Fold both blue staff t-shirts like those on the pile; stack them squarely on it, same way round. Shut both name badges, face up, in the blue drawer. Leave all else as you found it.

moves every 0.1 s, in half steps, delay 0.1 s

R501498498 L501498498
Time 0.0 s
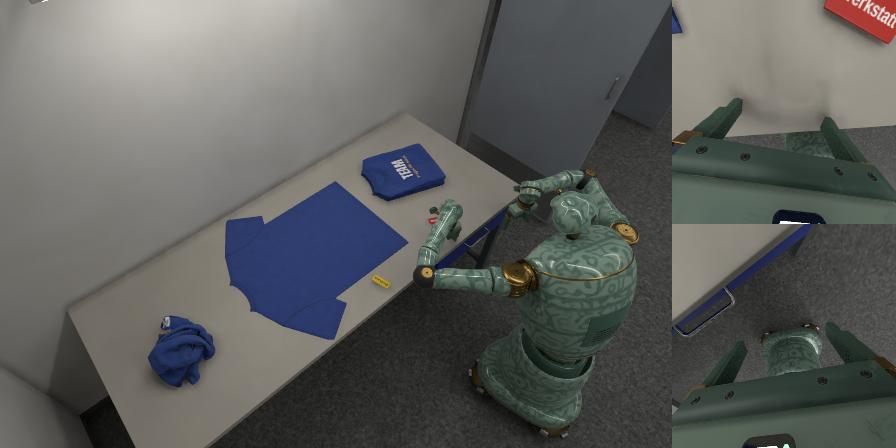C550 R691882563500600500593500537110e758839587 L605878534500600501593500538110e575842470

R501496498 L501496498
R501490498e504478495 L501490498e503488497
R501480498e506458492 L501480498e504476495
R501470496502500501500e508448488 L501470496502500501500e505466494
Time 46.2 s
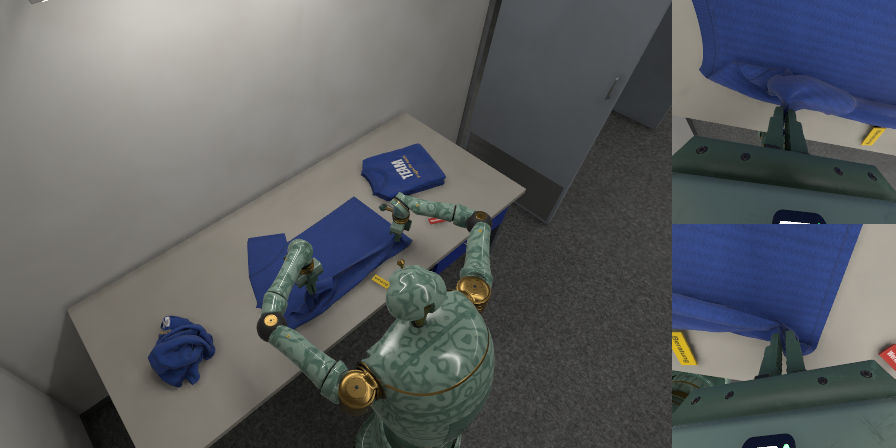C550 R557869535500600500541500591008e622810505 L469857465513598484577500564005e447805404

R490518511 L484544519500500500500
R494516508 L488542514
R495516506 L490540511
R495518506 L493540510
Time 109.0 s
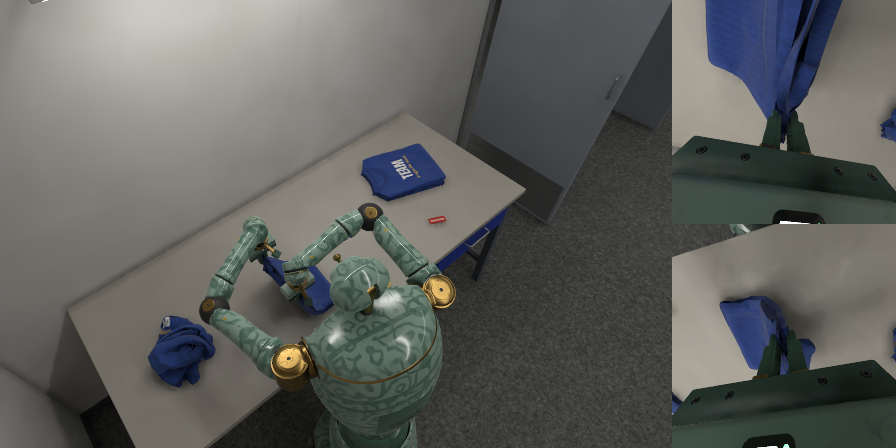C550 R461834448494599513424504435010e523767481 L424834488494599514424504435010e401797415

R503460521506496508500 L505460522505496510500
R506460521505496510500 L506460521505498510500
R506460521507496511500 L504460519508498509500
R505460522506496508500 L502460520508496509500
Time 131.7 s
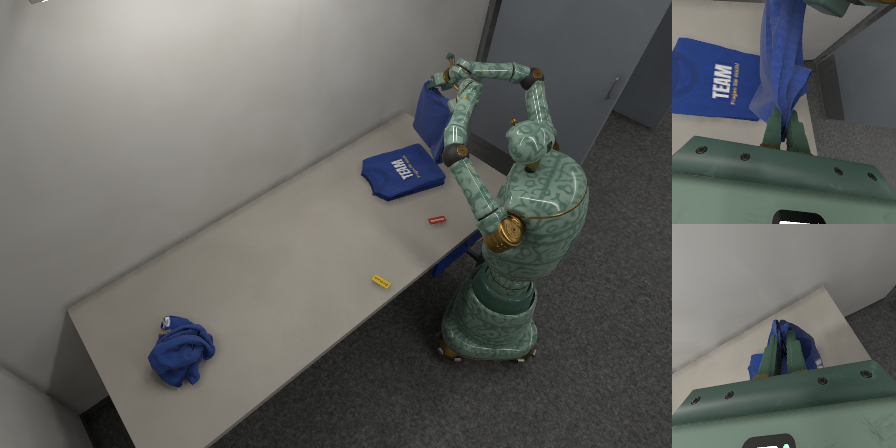C550 R600786684455571554587521545009e696758652 L621786635500585552595483528009e598759540

R517524488 L520524486496500496500
R514524488500498497500 L517524486494500494500
R510524490499498496500 L513524487496500496500
R507524490497498497500 L510524490496500496500
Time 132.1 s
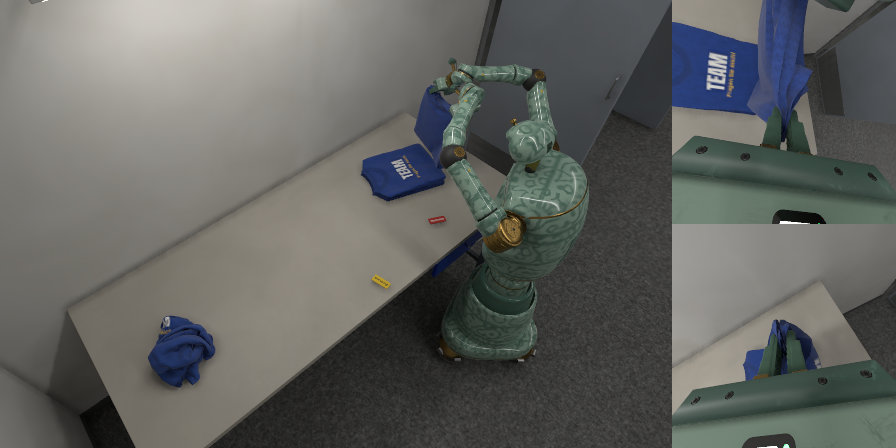C550 R603791682456573553587519545009e698760653 L624791632503587550594481528009e596760539

R506526494 L507524493496500496500
R504526496499498499500 L504524493496500496500
R500528497 L500526494496500499500
R493526496499500499500 L494526494496498499500
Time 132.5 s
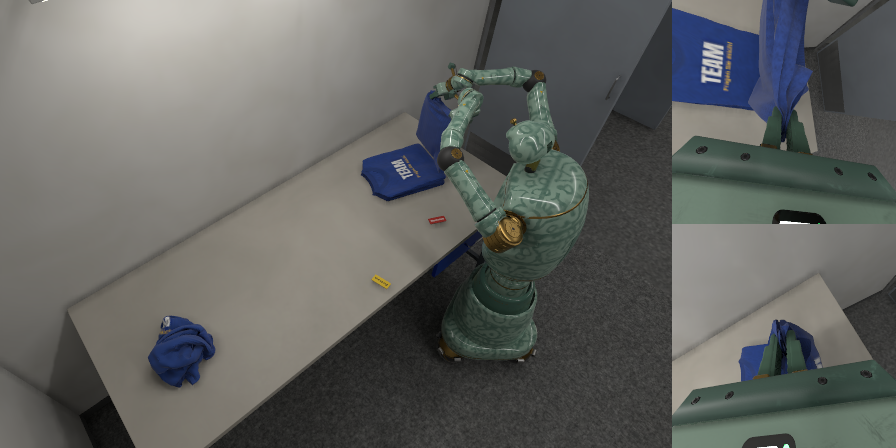C550 R603797681457574551587519545009e699762654 L625797631505588547594480528009e595763540

R489528494 L490528493
R484528493 L486528492
R481528490500498500500 L483528489497500500500
R481526490 L481526488
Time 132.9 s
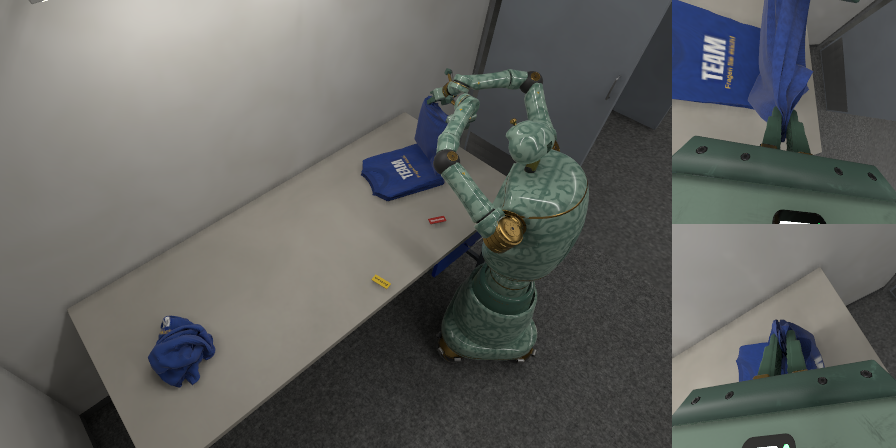C550 R600804680458575551587519545009e696764655 L621804630505589545593480530009e591766539

R480524489 L480526489497500500500
R477524489497498500500 L479524488
R474524489 L476522488499498501500
R473524488499498501500 L473524488497498503500
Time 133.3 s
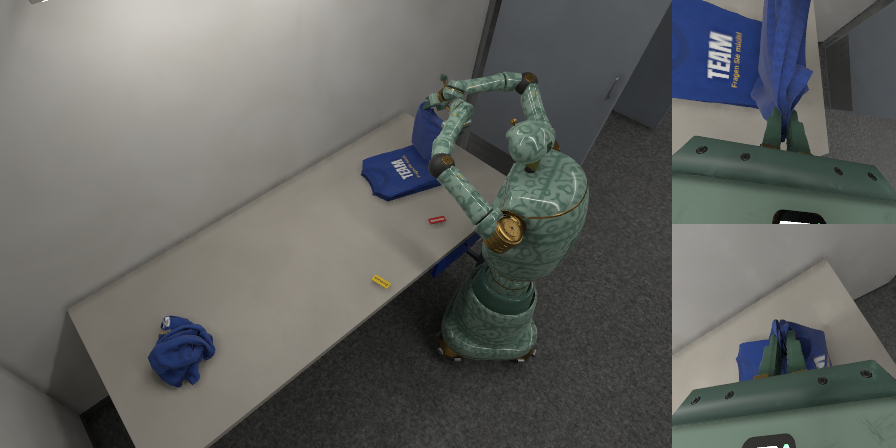C550 R595809677458576549587519545009e690765655 L616809628504590544593481530009e587769537

R472524486 L470524485
R469524486499498501500 L469522483497500500500
R467524485 L469524483497498500500
R469526486499498501500 L470526485497498500500
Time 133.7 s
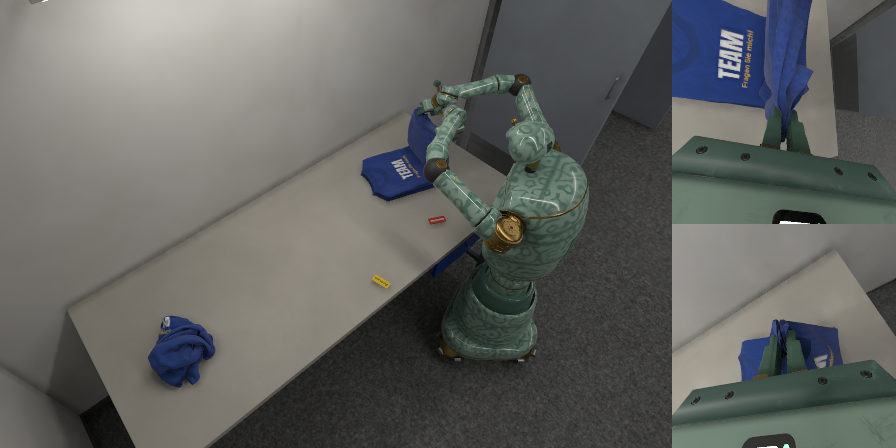C550 R588815674457577548587520546009e684766654 L610815625503590543593482531009e582772534

R469526486499496501500 L470528485497500500500
R469528486 L469528483496500501500
R467530485499498501500 L466530483
R464530485499498501500 L466532483
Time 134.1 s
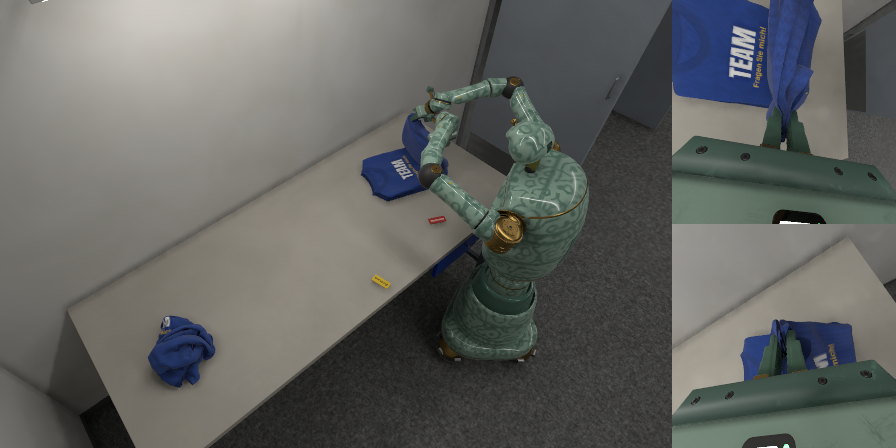C550 R581822672456577546586522547009e677769653 L602822622503591541593483532009e578776531

R463532484499498501500 L466532483497498500500
R466534483499498501500 L464534482
R466536483499498501500 L464534482497498503500
R466534483499498501500 L467532482
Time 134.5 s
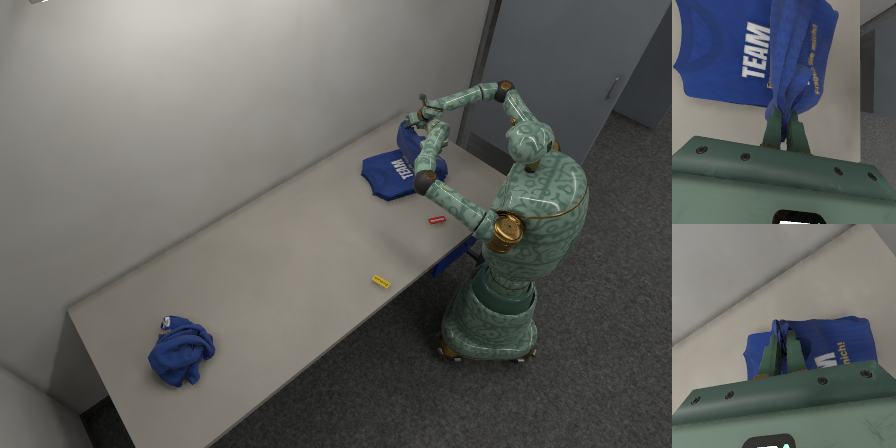C550 R573829668455578544585522547009e668773652 L594829618502592539593484533009e574781527

R479520490 L479520490
L493506496
R501498499 L501498499
hold
